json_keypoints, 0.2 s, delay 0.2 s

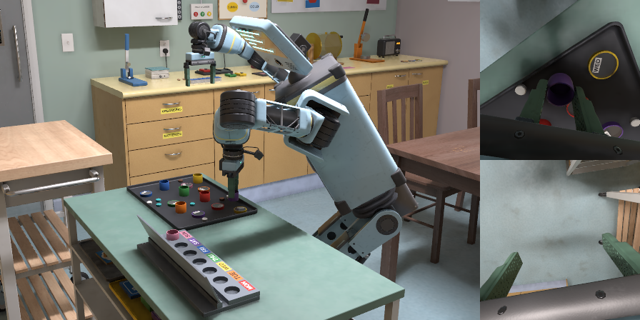R 524 -342 334, 1 0 -100, 76 65 1, 110. L 351 183 49, 1 0 -100, 18 98 0, 35. Base. Camera 223 1935 702, 6 -95 -29, -100 -6 0
{"right": {"points": [523.2, -342.6, 454.4, 474.2, -384.2, 334.0, 573.6, -300.3, 334.9]}, "left": {"points": [350.1, 182.7, 168.6, 356.3, 209.8, 48.7, 346.3, 156.0, 48.5]}, "base": [0.0, 0.0, 0.000]}

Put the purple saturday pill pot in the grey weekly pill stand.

{"right": {"points": [522.8, -342.5, 454.6, 474.0, -384.1, 334.1, 573.3, -300.3, 335.0]}, "left": {"points": [373.2, 250.7, 212.8, 378.8, 275.9, 92.9, 369.4, 225.9, 92.8]}, "base": [-0.1, 0.0, 0.000]}
